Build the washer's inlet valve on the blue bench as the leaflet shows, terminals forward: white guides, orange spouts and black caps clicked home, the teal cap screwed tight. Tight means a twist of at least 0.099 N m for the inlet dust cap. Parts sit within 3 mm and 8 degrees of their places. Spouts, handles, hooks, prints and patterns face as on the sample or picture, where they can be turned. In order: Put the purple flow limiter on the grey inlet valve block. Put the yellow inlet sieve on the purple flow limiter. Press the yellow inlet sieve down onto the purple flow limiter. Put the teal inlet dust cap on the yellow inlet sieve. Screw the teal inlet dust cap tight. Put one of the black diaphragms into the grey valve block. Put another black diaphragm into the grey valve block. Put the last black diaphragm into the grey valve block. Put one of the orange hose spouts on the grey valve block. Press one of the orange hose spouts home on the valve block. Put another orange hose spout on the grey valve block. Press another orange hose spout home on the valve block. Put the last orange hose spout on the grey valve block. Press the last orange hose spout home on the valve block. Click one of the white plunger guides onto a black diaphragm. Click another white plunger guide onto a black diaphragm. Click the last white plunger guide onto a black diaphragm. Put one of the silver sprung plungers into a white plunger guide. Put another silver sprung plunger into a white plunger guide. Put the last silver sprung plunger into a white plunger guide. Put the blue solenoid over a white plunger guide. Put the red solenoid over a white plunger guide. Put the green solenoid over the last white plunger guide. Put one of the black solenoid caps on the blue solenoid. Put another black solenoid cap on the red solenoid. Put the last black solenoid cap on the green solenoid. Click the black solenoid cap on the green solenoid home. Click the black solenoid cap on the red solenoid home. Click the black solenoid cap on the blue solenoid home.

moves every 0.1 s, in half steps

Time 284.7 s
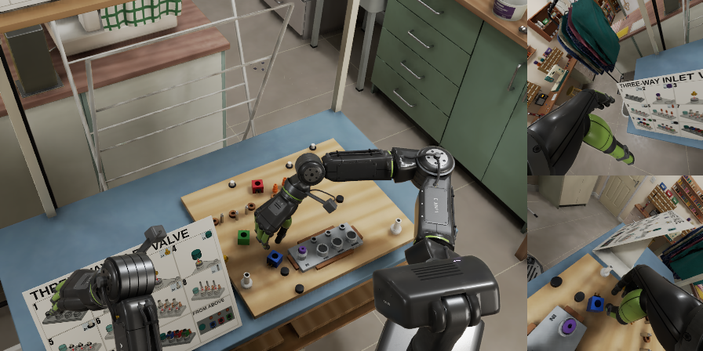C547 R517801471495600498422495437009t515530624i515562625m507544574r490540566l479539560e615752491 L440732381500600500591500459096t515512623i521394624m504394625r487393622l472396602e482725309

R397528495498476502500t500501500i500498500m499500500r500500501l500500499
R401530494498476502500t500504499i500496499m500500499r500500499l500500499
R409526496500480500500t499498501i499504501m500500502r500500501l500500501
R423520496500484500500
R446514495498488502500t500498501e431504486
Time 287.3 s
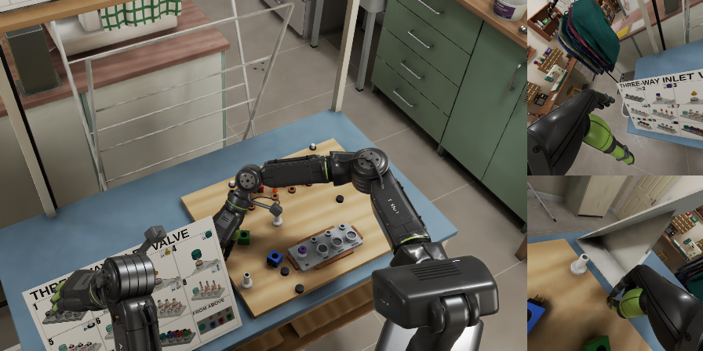C547 R490814470495600495438493422000t515540624i516557625m506544570r490540562l479540555e577752489 L440732380500600500591500459096t515512623i521394624m504394625r487393622l472396602e482725308

R502496498t501504499i500495499m500500497r500500497l500500498
R502488498m500500497r500501498l500501498
R507480497l500501499
R521470498500504500500i501495498
R539464500500510500500
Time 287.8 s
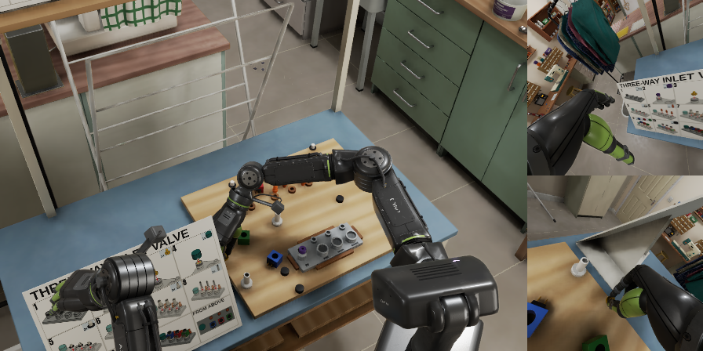C547 R491811470495600495437493423000t515539625i516557626m507544566r490541559l479541553e580751489 L440732380500600500591500459096t515512623i521394624m504394625r487393622l472396602e482725308

R563460501500514500500
R584462501498518498500e594484511
R598466502498522498500t502506498l500500501e611492507
R604468501500524498500t502507498i501494498r500501500e616508499
R606470501500524498500t502509497i501492498m500500499r499501499l500500499e624526491
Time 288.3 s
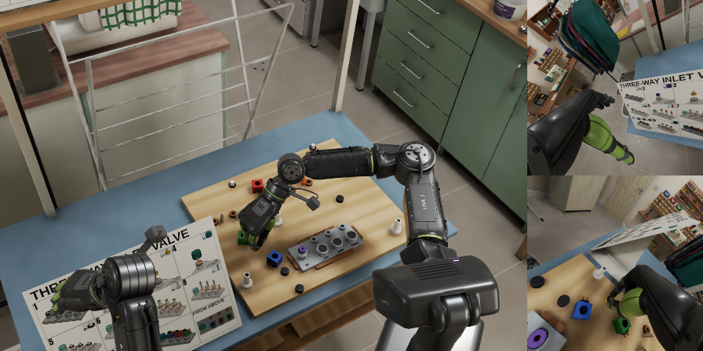C547 R513802471495600495424493435000t515539624i516557625m507544566r490541559l478541554e607749491 L441732381500600500591500459096t515512623i521394624m504394625r487393622l472396602e482725308

R604472501500524498500i501491497m500500498r500501498l500501498
R596476501500522498500t501511497i501490497m500501497
R586484499498520498500t501512496i502489496r500501498
R564498499498514498500l500500499
R541508500500510498500
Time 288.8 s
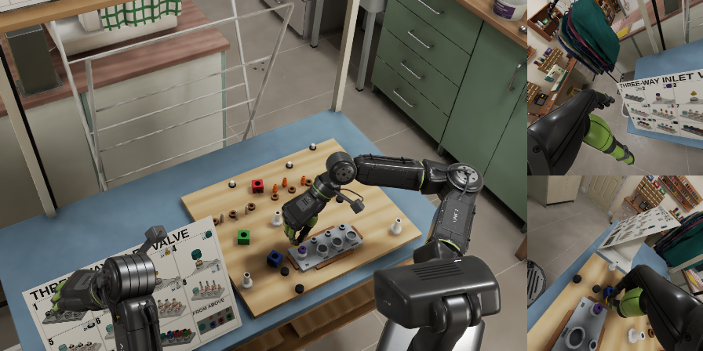C547 R536797471494600496414493450000t515540624i516556625m507545563r490543557l478542552e633761485 L441732381500600500591500459096t515512623i521394624m504394625r487393622l472396602e482725309

R520512500t502509497i501491497
R509512498t501506498i500494498
R503508496t501505498i500496498m500499501r500500501l501500501
Rm500499502r500499502
Rm500499503l501499502
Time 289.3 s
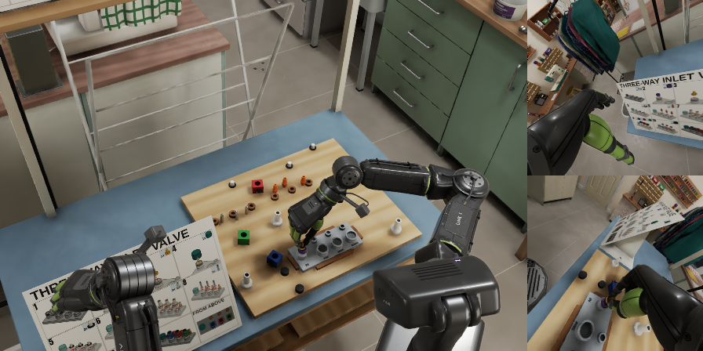C547 R540800472495600496412494453000t515539624i516557625m507545564r490543557l478541552e636763483 L440732381500600500591500459096t515512623i521394624m504394625r487393622l472396602e482725309

Rt501505499i501495499r500499502
hold
R500498498500500498500
R500500498501500496500
R503504496499500494500
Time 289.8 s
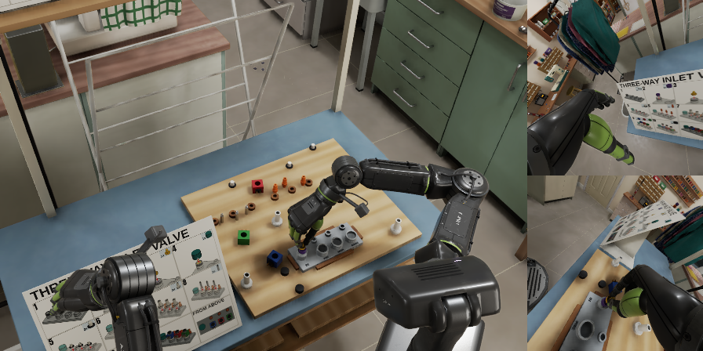C547 R540801472496600496412495453000t515539625i516557626m507544566r490541559l479540553e636762484 L441732381500600500591500459096t515512623i521394624m504394625r487393622l472396602e482725309

R503506496500500492500
R502508498
R500508498500500498500
R503512496i500494498
R502514498t502507498i501493498
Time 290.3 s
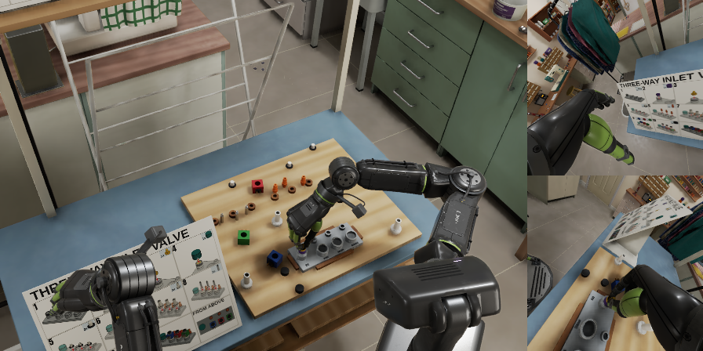C547 R540803471500600496412498453000t515539625i516557625m507544566r490541559l479540553e635761484 L441732380500600500591500459096t515512623i521394624m504394625r487393622l472396602e482725309

R502516498t502508497i501492497m500500499r500501499l500501499
R502520498t502509497m500501498r500501498
R503520496t501510496i502490496l500501498
R502516498i502489496m500501498r499501498
Rm500500498
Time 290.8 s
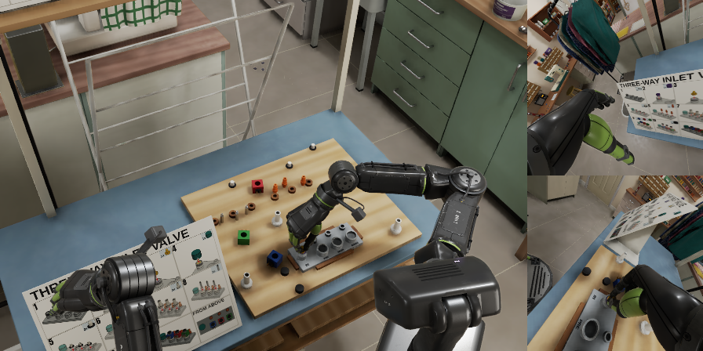C547 R540806471500600496412498453000t517540624i516557625m507545564r490543557l478542552e635762484 L441732380500600500591500459096t515512623i521394624m504394625r487393622l472396602e482725309

Rt499510497
R502508498
hold
Rt499507497i501492497
R502504498t500502499i501497499
R500500498t500499500i500501500
